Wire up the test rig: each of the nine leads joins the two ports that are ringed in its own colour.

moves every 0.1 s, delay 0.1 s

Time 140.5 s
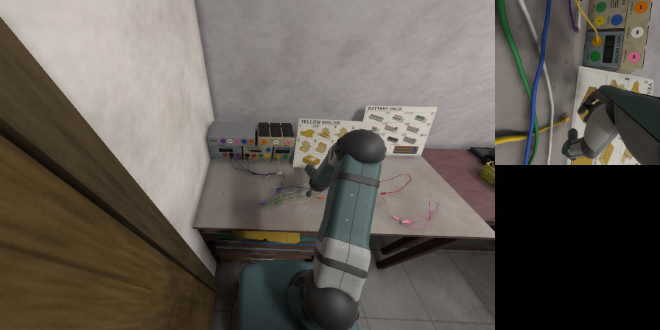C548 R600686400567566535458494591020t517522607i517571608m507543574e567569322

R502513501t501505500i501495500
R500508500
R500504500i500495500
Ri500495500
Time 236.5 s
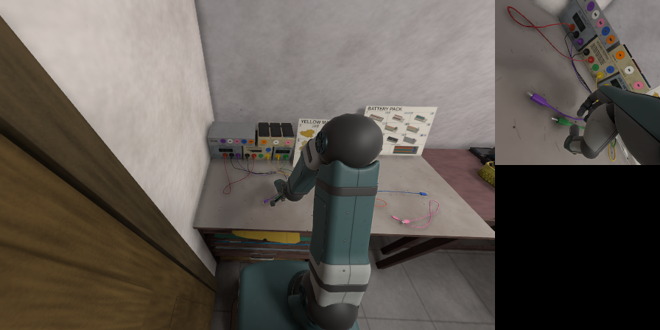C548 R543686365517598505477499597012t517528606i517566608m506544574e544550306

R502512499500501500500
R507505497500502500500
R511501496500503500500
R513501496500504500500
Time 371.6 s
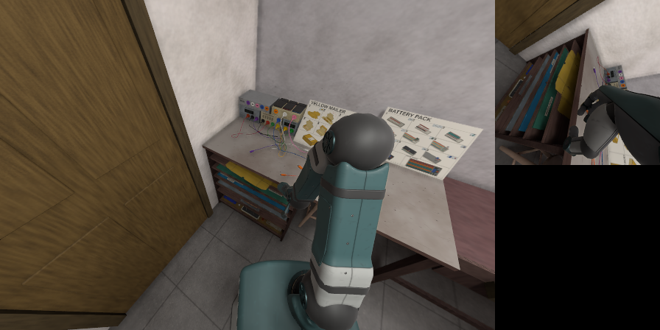C548 R552682362541588523450501587014t517526606i517568608m506544574e548548303

B500500564
B500500556
B500500546
R500500500 B500500535
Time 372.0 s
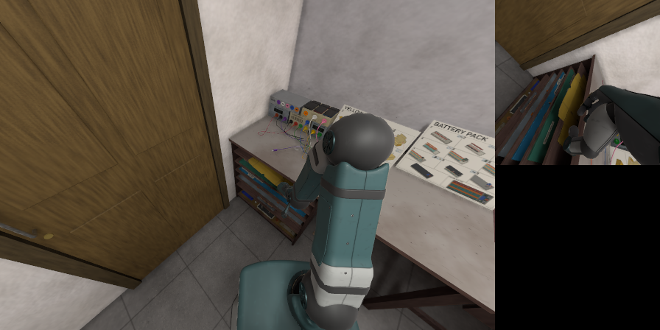C548 R552681362541588523450501587014t517526606i517568608m506544574e548548303

B500500522
R501500500 B501500510
B506500502
B517500500
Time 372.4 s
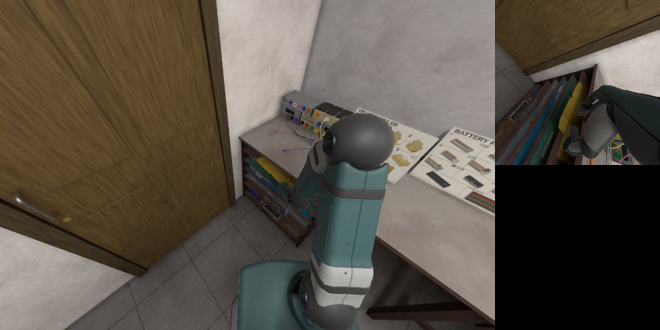C548 R552681362541588523451501587014t517526606i517568608m506544574e547548303

B530500500
B543500500
B553500500
B561500500
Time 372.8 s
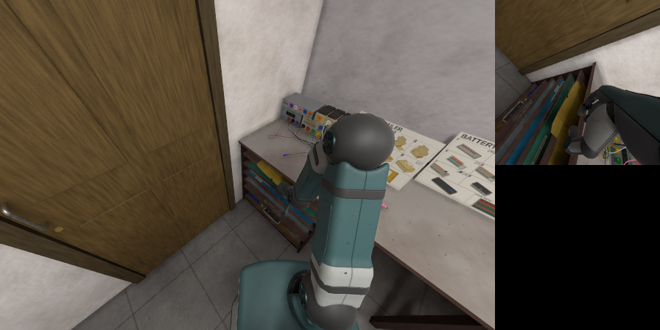C548 R552681362541588523451501587014t517526606i517568608m506544574e547548301

B566500500
B568500500
B566500500
B562500500
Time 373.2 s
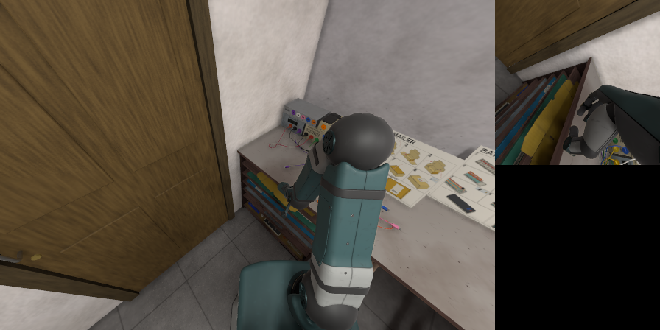C548 R552682362541588523451501587014t517526606i517568608m506544574e547548299

B554500500
B545500500
B533500500
B520500500
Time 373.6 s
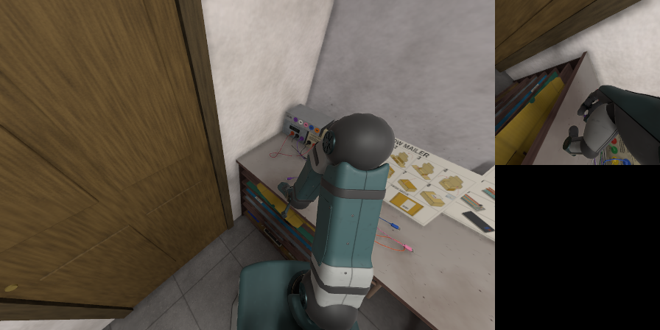C548 R552682362541588522451501587014t517526606i517568608m506544574e547548301

B507500499
B500500492
B499500480
R501500500 B500500467
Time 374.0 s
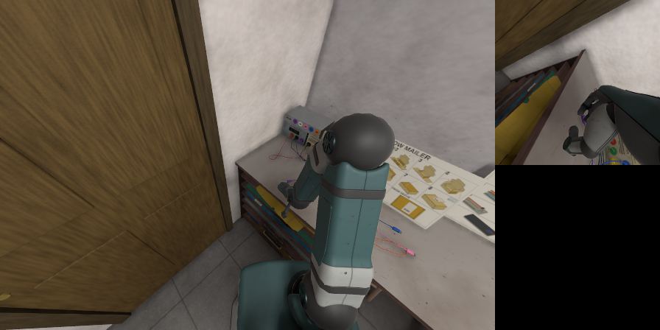C548 R552681362541588522451501587014t517526606i517568608m506544574e547548303

B500500456
R501500500 B500500446
B500500437
B500500429
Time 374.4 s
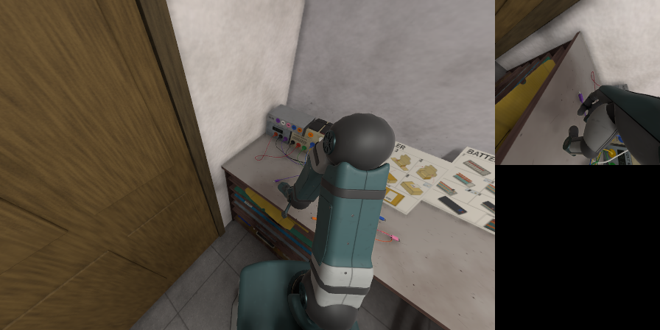C548 R552681362541588523451501587014t517526606i517568608m506544574e546548303

R501500500 B500500423
B500500419
B500500417
R500500500500500500500 B500500417
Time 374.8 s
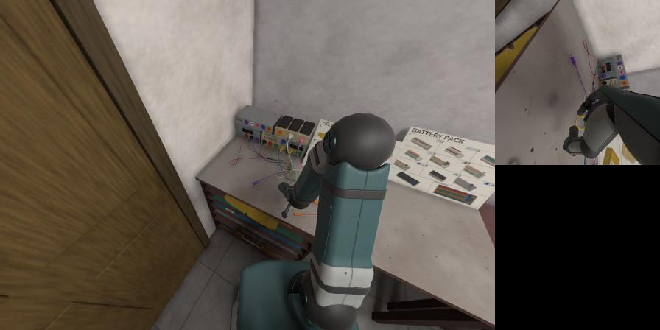C548 R553681362541588522451501587014t517526606i517568608m506544574e547548303

B500500418
B500500421
B500500426
B500500433
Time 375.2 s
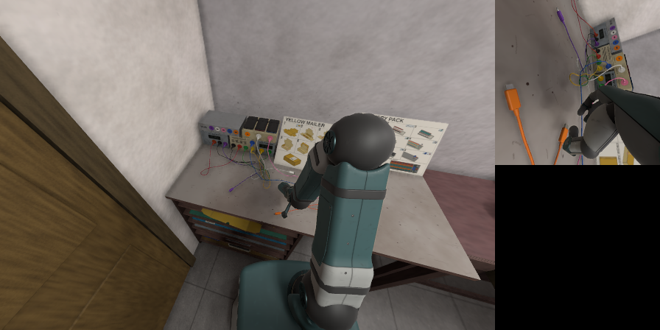C548 R552681362541588522451501587014t517526606i517568608m506544574e545548303

B500500441
R500500500 B500500451
B500500462
B500500473
